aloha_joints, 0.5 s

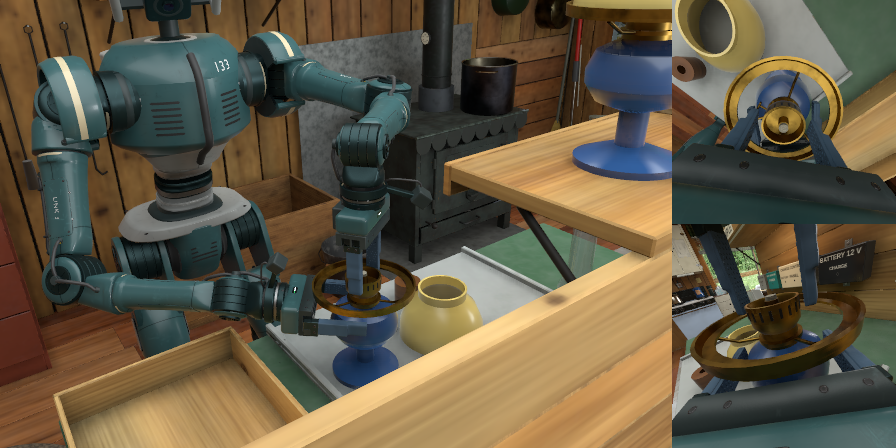R joints 27 15 -47 85 -104 12 -47, 558 60 129, 63 77 -9, 78 -63 1, 103. L joints 85 14 -83 64 -97 92 83, 564 65 192, 0 -1 -100, 54 -84 1, 68. Torso joints 437. Base. Camera 1185 -395 642, -76 50 -42, 57 82 -4
[1.482, 0.241, -1.449, 1.117, -1.685, 1.613, 1.440, 0.62, 0.466, 0.266, -0.813, 1.475, -1.818, 0.206, -0.828, 0.94, 0.437, 0.000, 0.000, 0.000]

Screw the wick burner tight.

[1.461, 0.239, -1.422, 1.121, -1.717, 1.626, 2.516, 0.62, 0.466, 0.267, -0.813, 1.474, -1.812, 0.208, -0.826, 0.86, 0.437, 0.000, 0.000, 0.000]
